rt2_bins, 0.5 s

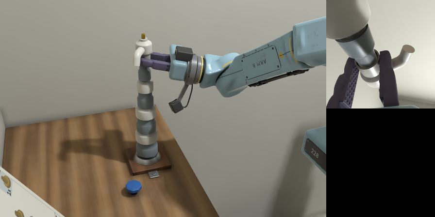R 637 -119 286, 95 -25 19, 26 97 -1, 27. Base. Camera 825 607 625, -25 -81 -52, -95 30 0

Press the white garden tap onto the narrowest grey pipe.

0 128 128 128 128 128 128 113 128 128 128
